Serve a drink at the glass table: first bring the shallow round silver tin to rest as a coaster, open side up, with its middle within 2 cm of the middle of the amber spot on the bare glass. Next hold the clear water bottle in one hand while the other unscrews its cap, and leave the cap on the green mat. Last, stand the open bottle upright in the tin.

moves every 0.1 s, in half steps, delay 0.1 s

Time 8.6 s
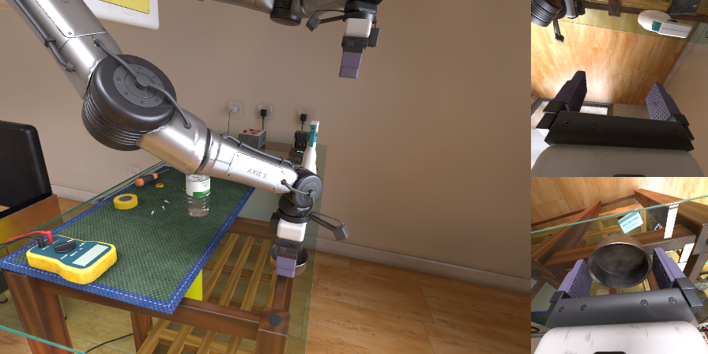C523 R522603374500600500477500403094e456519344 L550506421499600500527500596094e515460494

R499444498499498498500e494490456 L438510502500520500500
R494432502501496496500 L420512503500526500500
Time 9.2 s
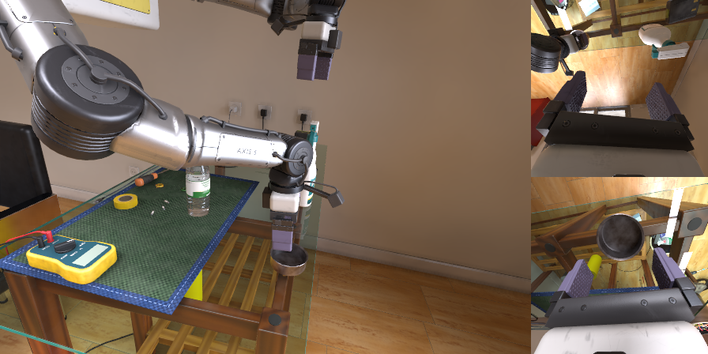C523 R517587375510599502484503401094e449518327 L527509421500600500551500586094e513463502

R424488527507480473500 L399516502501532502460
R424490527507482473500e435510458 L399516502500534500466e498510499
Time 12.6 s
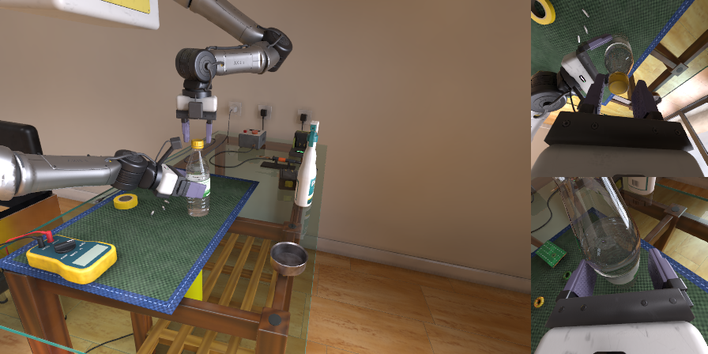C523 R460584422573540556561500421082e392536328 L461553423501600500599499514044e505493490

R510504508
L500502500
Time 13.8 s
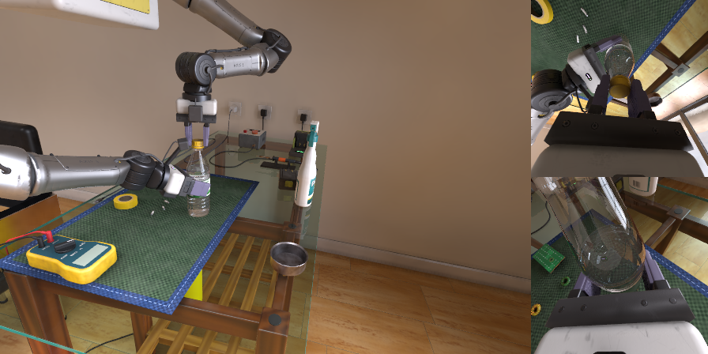C523 R462585424572541556561500421060e395537331 L461555423501600500599499514030e505493490

R500500500500500500494
hold
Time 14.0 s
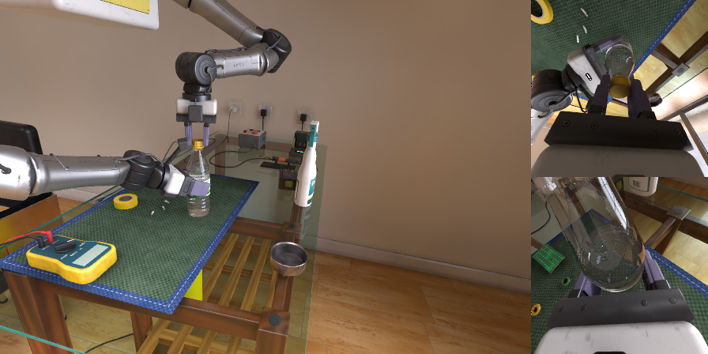C523 R462585424572541556561500421060e395537331 L461555423501600500599499514030e505493490

hold
hold
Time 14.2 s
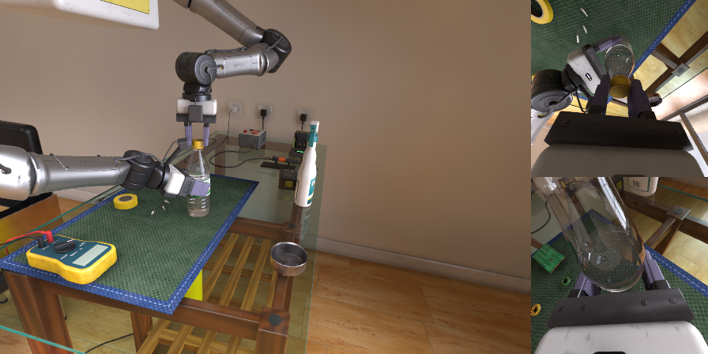C523 R462585424572541556561500421060e395537331 L461555423501600500599499514030e505493490

hold
L498500501501482502500
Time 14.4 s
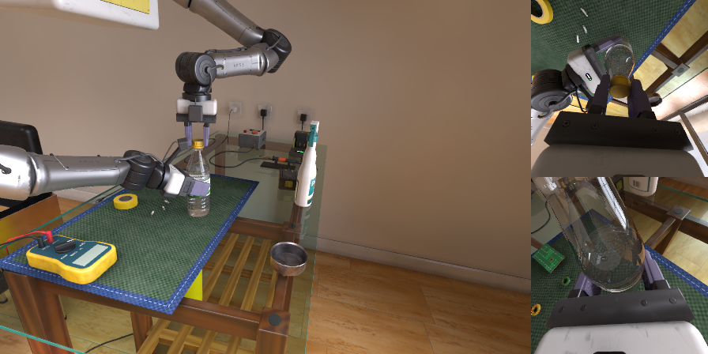C523 R462585424572541556561500421059e395537331 L461555423501600500599499514030e505493490

L498500501501458502500
L500498500501428502500
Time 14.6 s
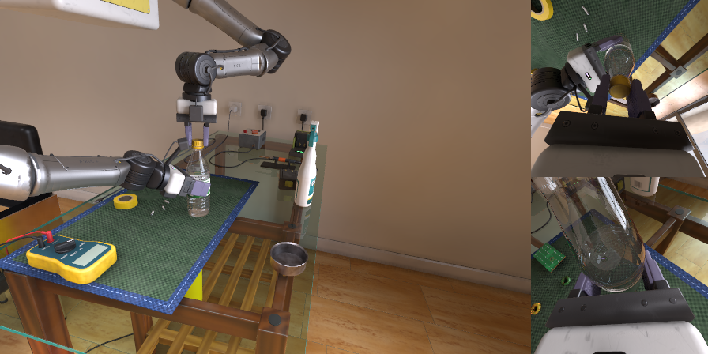C523 R462585424571540557562500422059e395537330 L461555423501600500598499521030e504494490

L500498500501406502500e467546530
L499498502500396500500
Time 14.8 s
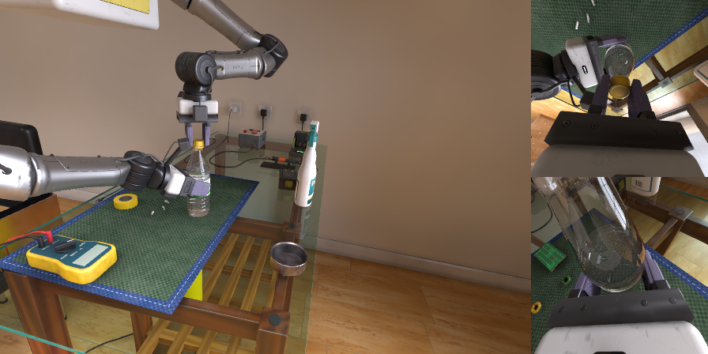C523 R462585424571541557563500422059e395537330 L461555423501600500587499549030e502497492

L499498502500396500500
L500498500501398502500
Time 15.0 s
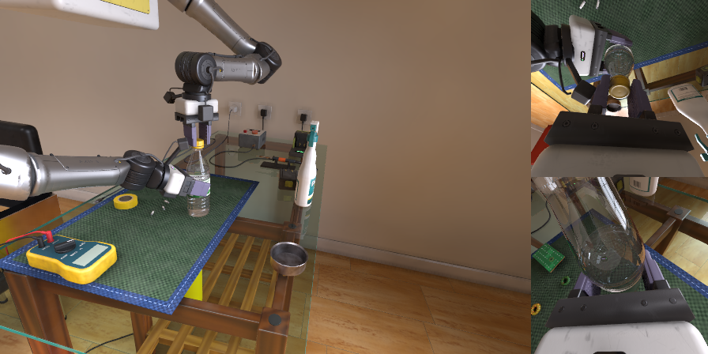C523 R462585424572541556561499421059e395537330 L461555423501600500562499579030e498503495

L500496500501400502500
L500496500500400500500
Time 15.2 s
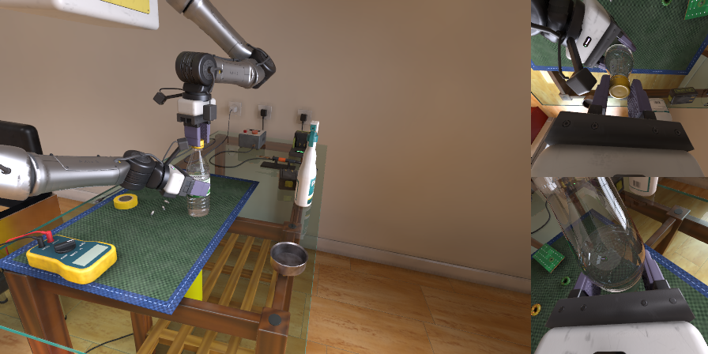C523 R462585424572541556561500421059e394537331 L461554423500600500528500596030e494507497

L500498500500400500500
L500498500500400500500
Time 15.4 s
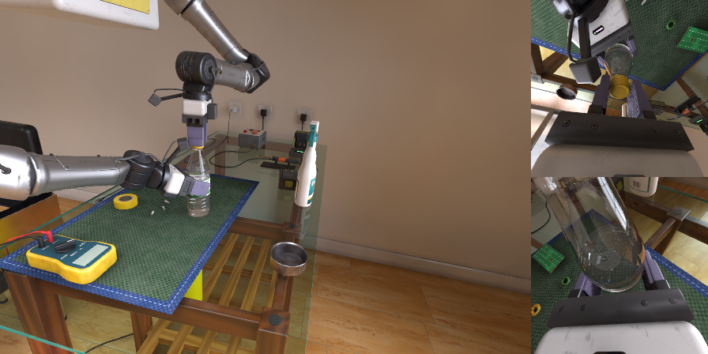C523 R462585424573540556561499421059e395537330 L461554423500600500490500599030e489512499

L500496500500400500500e447544510
L500496500500398500500
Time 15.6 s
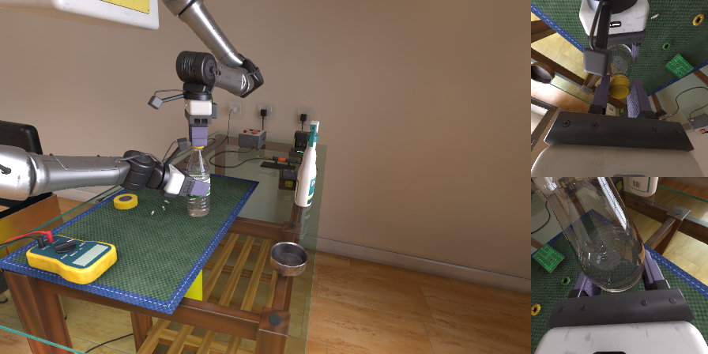C523 R462585424573540556561499421059e395537331 L461554423500600500454500589030e484516501

L500498500502398499500
L500498500502400499500e469522500
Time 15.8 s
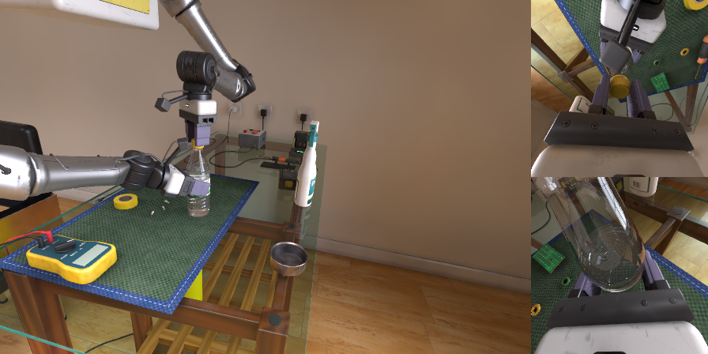C523 R462585424572540556561500421059e395537330 L461554423500600500424500565030e478521502

L500498500502400499500e494504500
L502496501502400499500e504498499
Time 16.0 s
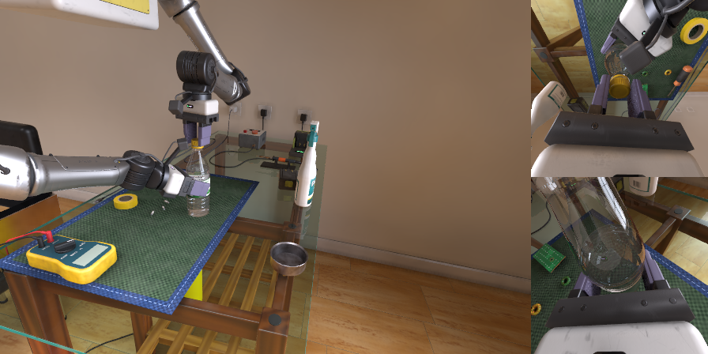C523 R462585424572540556561500421059e394537331 L460554423500600500405500532030e474524502

R502500499 L500496500502398499500e501500498
L500496500502398499500e503500497
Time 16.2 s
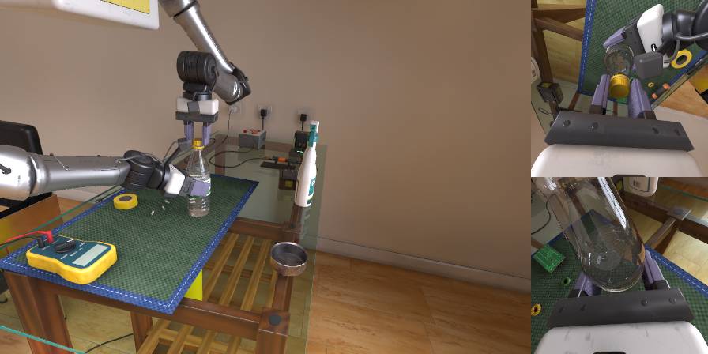C523 R463585424572540556561500421059e394537331 L461554423500600500400500494030e474524502

L500496500502400499500e498502499
L500496500502400501500e499502498
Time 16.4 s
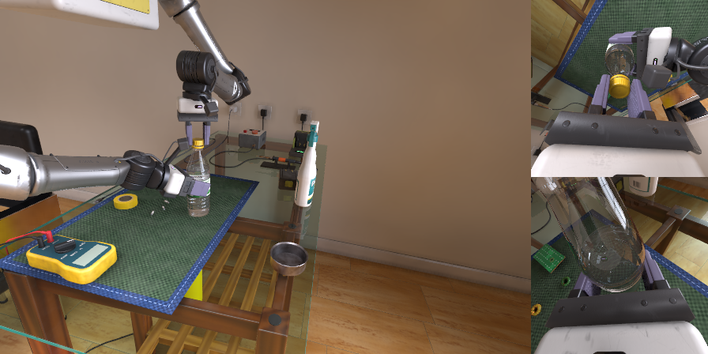C523 R462585424572540556561500421059e395537330 L461554423500600499410500457030e474524502

L500496500502398501500e499502498
L500496500500398500500e499502498
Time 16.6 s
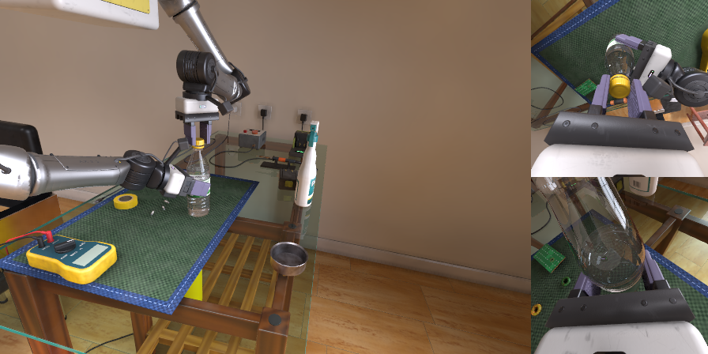C523 R462585424572541556561500421059e395537330 L461554423500600500432500427030e473524502

L500496500500398500500e502498499
L501496502502400501500e502500499
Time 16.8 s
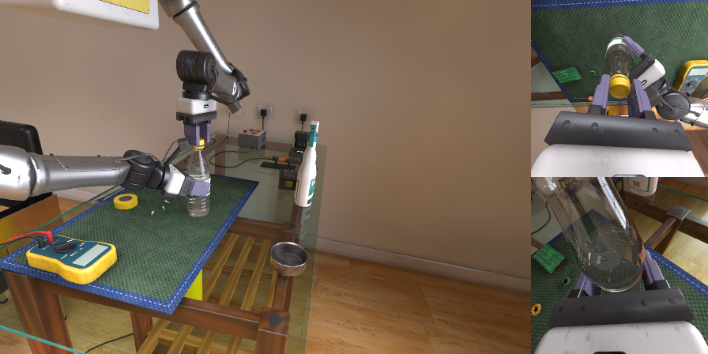C523 R462585424572541556561500421059e395537330 L461554423500600499465499406030e473525502

L501496502502400501500e504498499
L500496500500398500500e498502499
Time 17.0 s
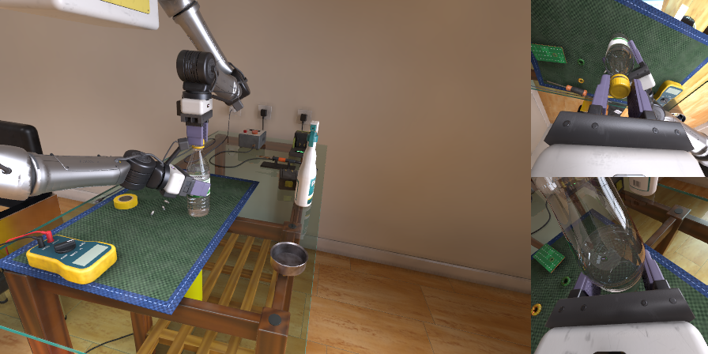C523 R462585424572541556561500421059e395537330 L461554423500600500502500400030e473524502

L500496500502406499500e496504499
L500494500500442500500
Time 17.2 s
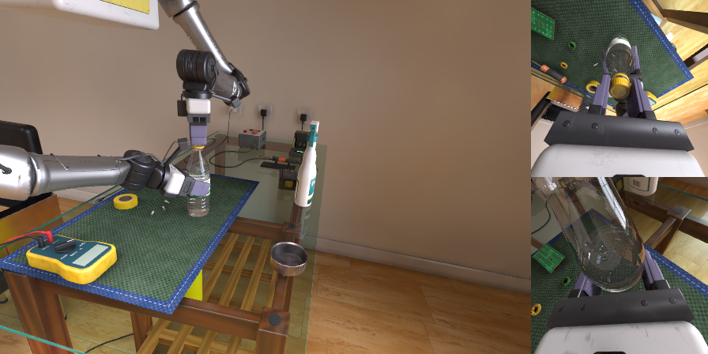C523 R462585424572541556561500421059e395537330 L461553423500600500539499408030e473525502

L500492500500480500500
hold
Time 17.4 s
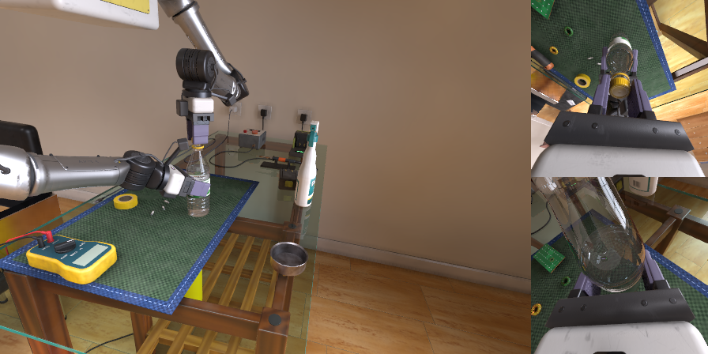C523 R462585424572541556561500421059e394537330 L460553423500600499554499416030e472525502

hold
L500500500500500500500
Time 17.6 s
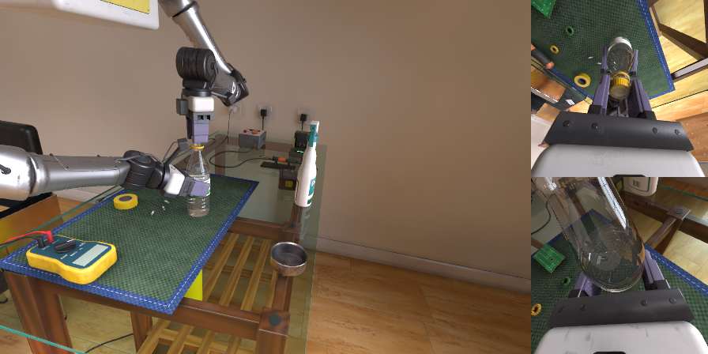C523 R462585424572541556561500421059e395537330 L460552423500600500554500416030e472525501

hold
L502498499e508494500
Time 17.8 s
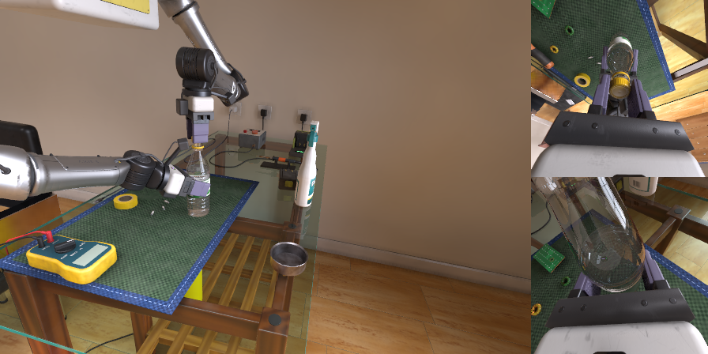C523 R462585424572541556561500421059e394537330 L460552423500600500554500416030e472525501

L502480501e526484497
L506464509500504500500e544470501
